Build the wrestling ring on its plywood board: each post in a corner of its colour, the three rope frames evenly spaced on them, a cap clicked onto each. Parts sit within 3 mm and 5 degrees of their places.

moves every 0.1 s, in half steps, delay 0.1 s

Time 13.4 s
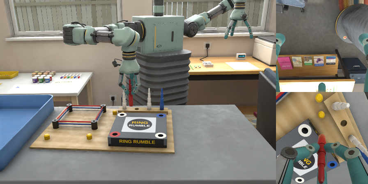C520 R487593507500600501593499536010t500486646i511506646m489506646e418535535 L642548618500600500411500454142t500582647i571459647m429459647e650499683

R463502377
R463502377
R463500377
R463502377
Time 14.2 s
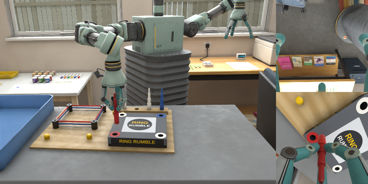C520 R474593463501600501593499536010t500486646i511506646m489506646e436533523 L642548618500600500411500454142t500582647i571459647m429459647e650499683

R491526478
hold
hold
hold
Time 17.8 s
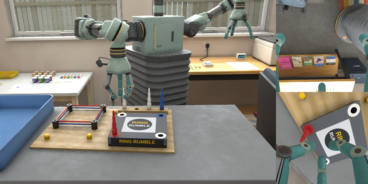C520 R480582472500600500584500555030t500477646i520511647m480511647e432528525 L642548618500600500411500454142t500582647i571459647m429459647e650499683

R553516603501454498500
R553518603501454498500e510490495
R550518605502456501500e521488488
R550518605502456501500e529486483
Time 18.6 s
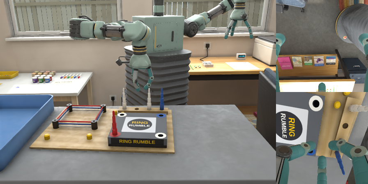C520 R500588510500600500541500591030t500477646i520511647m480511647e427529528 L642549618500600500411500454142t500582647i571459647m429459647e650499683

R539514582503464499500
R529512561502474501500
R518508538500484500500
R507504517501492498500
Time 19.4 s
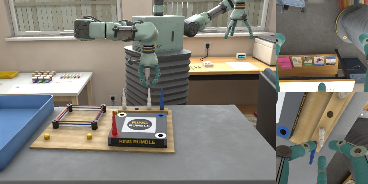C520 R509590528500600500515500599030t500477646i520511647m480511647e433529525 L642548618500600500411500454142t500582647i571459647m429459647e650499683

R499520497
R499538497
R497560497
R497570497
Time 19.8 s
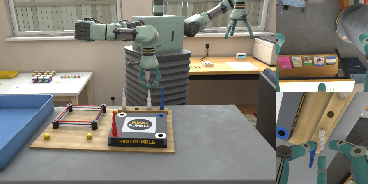C520 R509594527500600500515500599030t500477646i520511647m480511647e433531524 L642548618500600500411500454142t500582647i571459647m429459647e650499683

R496574499500500500500
R498566499
R498554499
R497540501
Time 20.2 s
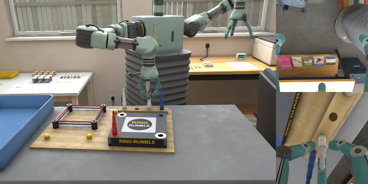C520 R509606527500600500515500599030t500477646i520511647m480511647e434537523 L642548618500600500411500454142t500582647i571459647m429459647e650499683

R496524501
hold
hold
Rt500503501i496498500m504497500
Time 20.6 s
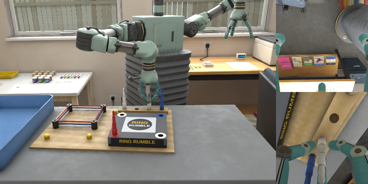C520 R509610527500600500515500599030t500477646i520511647m480511647e435540523 L642548618500600500411500454142t500582647i571459647m429459647e650499683

Rt500504501i495497500m505497500
Rt500505500
Rt500506500i495497500m505497500
Rt500506500i495497500m505497500
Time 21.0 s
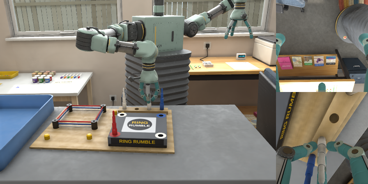C520 R509610527500600500515500599020t500482647i516509647m485509647e435540523 L642548618500600500411500454142t500582647i571459647m429459647e650499683

Rt500505500i495497500m505497500
Rt500506500i495497500m506497500
Rt500504498i496498498m505497497
Rt500508495i490494494m511494493
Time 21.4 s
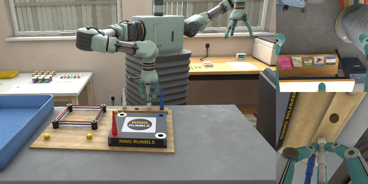C520 R509610527500600500515500599013t500486648i512507648m488507648e435540523 L642548618500600500411500454142t500582647i571459647m429459647e650499683

Rt500513492i484491489m516490488
Rt500514493i483490489m517489489
Rt500511494i486492491m514491491
Rt500509496i489494494m512493494
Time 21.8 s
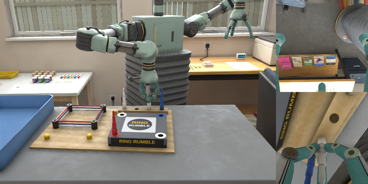C520 R509610527500600500515500599010t500487646i511506646m488507647e435540523 L642548618500600500411500454142t500582647i571459647m429459647e650499683

hold
Rm512493493
hold
R499498497
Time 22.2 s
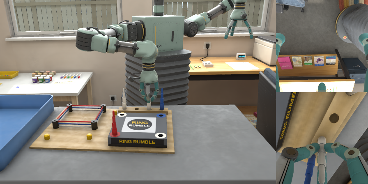C520 R509610527500600500515500599011t500486647i511506646m488507647e435540523 L642548618500600500411500454142t500582647i571459647m429459647e650499683

R499480497
R499456496
R500428483e542444483
R500414464
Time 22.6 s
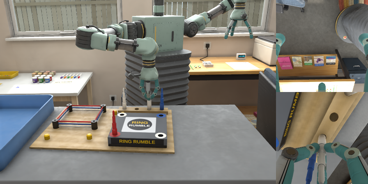C520 R509605527500600500515500599011t500486647i511506646m488507647e435538523 L642548618500600500411500454142t500582647i571459647m429459647e650499683

R502430429
R506458398
R509484378
R512494371
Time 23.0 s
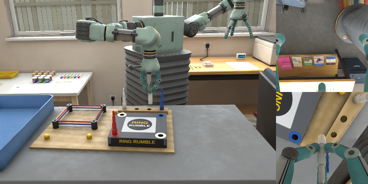C520 R510593514500600500515500599011t500486647i511506646m488507647e435530523 L642548618500600500411500454142t500582647i571459647m429459647e650499683

R512500371t500510495i488493493m513491492
R511500372t500512494i487493492m514491491
R511500372t500513494i485492491m516490490
R511500372t500513493i484491490
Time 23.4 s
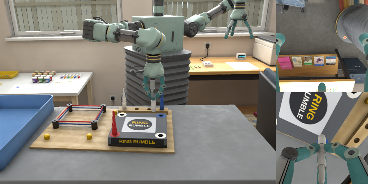C520 R513592490500600501515499599011t500486647i511506646m488506647e443529520 L642548618500600500411500454142t500582647i571459647m429459647e650499683

R511502372
R510502374m516489489
R508502386
R508502399
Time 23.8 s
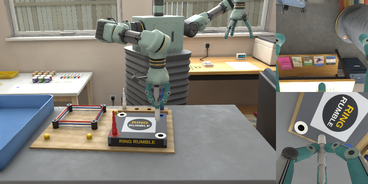C520 R515592467500600501515499599010t500487646i511506646m488506647e458530515 L642548618500600500411500454142t500582647i571459647m429459647e650499683

R506512422
R503524448
R500528470
Rt500509496i489494494m511492494
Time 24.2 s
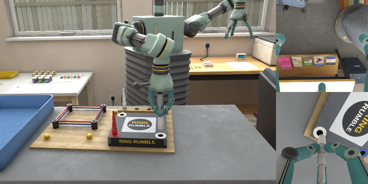C520 R517595454500600501515499599010t500487646i511506646m488506647e477534513 L643549618500600500411500454142t500582647i571459647m429459647e650499683

hold
hold
Rm512492493
hold
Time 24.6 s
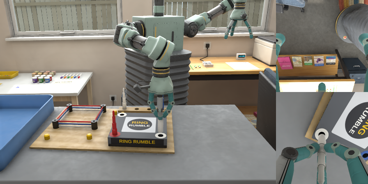C520 R517596453500600500515500599011t500486647i511506646m488506647e478534513 L642548618500600500411500454142t500582647i571459647m429459647e650499683

R499510497
R501524498
R501540498
R501550498
R498550499
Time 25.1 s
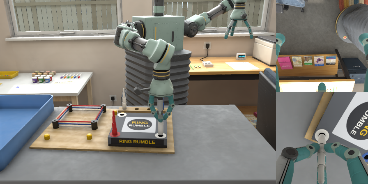C520 R517599453500600500515500599011t500486647i511506646m488506647e478536513 L642548618500600500411500454142t500582647i571459647m429459647e650499683

R498544499
R498530499
hold
hold
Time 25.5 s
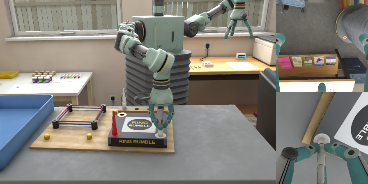C520 R517607453500600500515500599011t500486647i511506646m488506647e479541513 L642548618500600500411500454142t500582647i571459647m429459647e650499683

hold
Rt500505498i495497497m506496497
Rt500501500i499500500m501500500
Rt500498500i501501500m499501500
Rt500497500i502501500m497501500
Rt500496499i503502499m497501499
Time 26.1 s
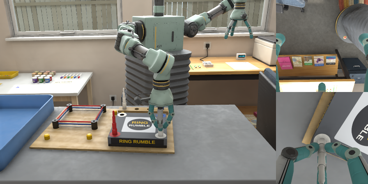C520 R517607453500600500515500599014t500485647i512507647m487507647e479541513 L642548618500600500411500454142t500582647i571459647m429459647e650499683

Rt500495500i504502500m495502500
Rt500497500m497502500
hold
R498492499t500497500i504502500m497503500
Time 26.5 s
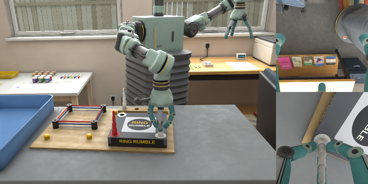C520 R517607453500600500515500599023t500480647i516509646m483509647e479541513 L642548618500600500411500454142t500582647i571459647m429459647e650499683

R498472499i504502500
R499442497t500497500
R499414497
R499398504
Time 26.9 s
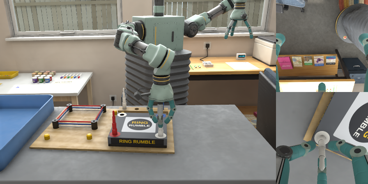C520 R517601453500600500515500599030t500477647i519511647m480512647e478538513 L642548618500600500411500454142t500582647i571459647m429459647e650499683

R498390512
R499408534500506500500
R504442561500516500500
R505478587502526501500
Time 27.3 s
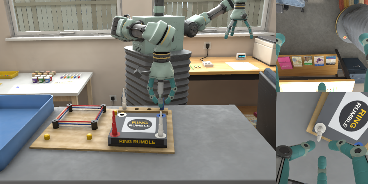C520 R517582457500600499517501599030t500477647i520511647m480512647e475527514 L643549618500600500411500454142t500582647i571459647m429459647e650499683

R508496605503532499500
R508504615501534498500
R510506622500534500500
R512506623502534501500
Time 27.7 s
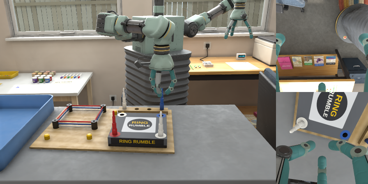C520 R519581476500600499536501593030t500477647i520511647m480512647e459523516 L642548618500600500411500454142t500582647i571459647m429459647e650499683

R512506623503534499500
R510506622503534499500
R510508622503532499500
R510508622502532501500
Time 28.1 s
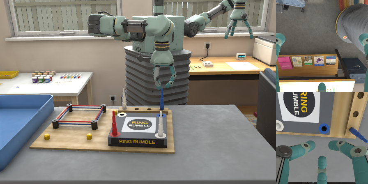C520 R522581498500600499555501583030t500477647i520511647m480512647e450524518 L642548618499600500411500454142t500582647i571459647m429459647e650499683

R509508620502534501500
R508512611502532501500
R507524589503526499500
R505536563503518499500
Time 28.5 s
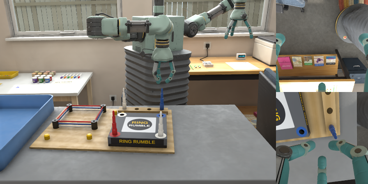C520 R524583519499600499571501571030t500477647i520511647m480512647e448526518 L642548618500600500411500454142t500582647i571459647m429459647e650499683

R501544534
R499538515e555508483
R497524503e550496486
hold
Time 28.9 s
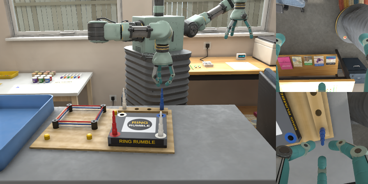C520 R525589526500600500575500566030t500477647i520511647m480512647e449531518 L642548618500600500411500454142t500582647i571459647m429459647e650499683

hold
R498502499
hold
R496510499
R496526499
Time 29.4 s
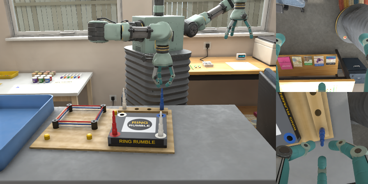C520 R525590526500600500575500567030t500477647i520511647m480512647e449531517 L642548618500600500411500454142t500582647i571459647m429459647e650499683

R496544501
R496562501
R497572501
R498572499
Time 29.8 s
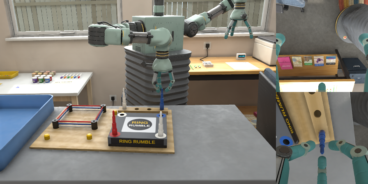C520 R524598526500600500575500567030t500477647i520511647m480512647e449534517 L642548618500600500411500454142t500582647i571459647m429459647e650499683

R498562499
R496550499
R496534499
R496520499
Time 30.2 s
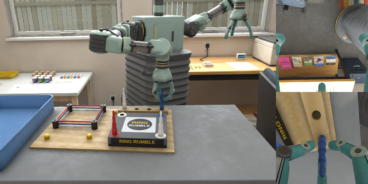C520 R525609526500600500575500567030t500477647i520511647m480512647e450541517 L642548618500600500411500454142t500582647i571459647m429459647e650499683

hold
hold
Rt500506500i496498500m505497500
hold
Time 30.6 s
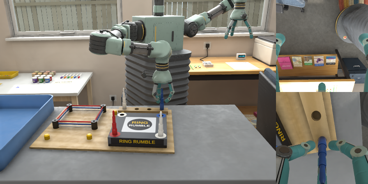C520 R525610526500600500575500567030t500477647i520511647m480512647e450543517 L642548618500600500411500454142t500582647i571459647m429459647e650499683

Ri496498500m505497500
Rt500506500i496497500m505497500
Rt500505500i496497500m505497500
Rt500505500i496497500m505497500
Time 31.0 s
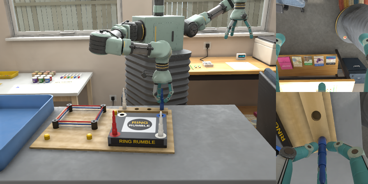C520 R525610526500600500575500567017t500484647i515509647m486508647e450543517 L642548618500600500411500454142t500582647i571459647m429459647e650499683

Rt500506500i495498500m506496499
Rt500503499i497499499m504497498
Rt500507496i491495495m510494494
Rt500512493i485491490m516490489
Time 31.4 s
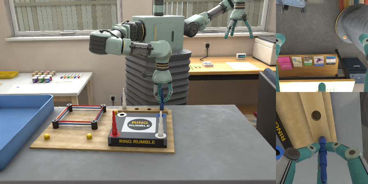C520 R525610526500600500575500567013t500487648i513508648m488507648e450542517 L642548618500600500411500454142t500582647i571459647m429459647e650499683

Rt500513492i483490489m518490488
Ri484491490
Rt500509495i488494493m513493492
Ri489494494m512493493
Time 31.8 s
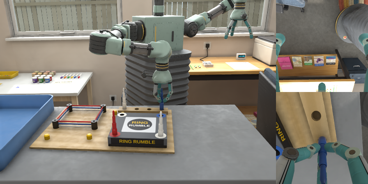C520 R525610526500600500575500567010t500488646i512507646m489506647e450543517 L642548618500600500411500454142t500582647i571459647m429459647e650499683

Rt500509496
hold
R498494499
R498472499
R498444495
